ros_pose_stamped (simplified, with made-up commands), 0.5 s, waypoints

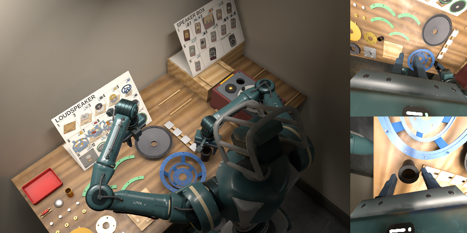R 325 -40 79, 0 0 -100, 75 66 0, 65. L 409 271 311, 1 0 -100, 25 -97 0, 26. Base. Camera -270 497 1430, 50 -31 -81, -53 -85 0
right_pose: {position: {x: 0.3254, y: -0.0398, z: 0.0793}, orientation: {x: -0.412, y: -0.911, z: -0.001, w: 0.000}}
right_gripper: {position: 0.0650}
left_pose: {position: {x: 0.4086, y: 0.2711, z: 0.3110}, orientation: {x: 0.992, y: 0.126, z: 0.004, w: 0.001}}
left_gripper: {position: 0.0257}
base: {forward: 0.0000, left: 0.0000, turn_left: 0.000}

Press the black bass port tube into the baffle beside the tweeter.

right_pose: {position: {x: 0.3254, y: -0.0399, z: 0.0850}, orientation: {x: -0.412, y: -0.911, z: -0.004, w: 0.000}}
right_gripper: {position: 0.0428}
left_pose: {position: {x: 0.4085, y: 0.2710, z: 0.3110}, orientation: {x: 0.992, y: 0.126, z: 0.004, w: 0.001}}
